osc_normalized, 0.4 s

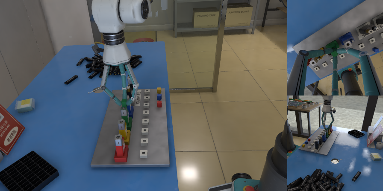R 553 -27 112, -3 0 -100, -78 -63 2, 15, tips 0 -15 199, 10 6 198, -13 7 199. Base. Camera 338 584 538, 20 -82 -54, -98 -20 -6

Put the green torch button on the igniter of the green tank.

[0.002, 0.001, -0.076, 0.000, 0.000, 0.000, 1.00, 0.000, 0.000, 0.000, 0.000, 0.000, 0.000, 0.000, 0.000, 0.000, 0.000, 0.000, 0.000]
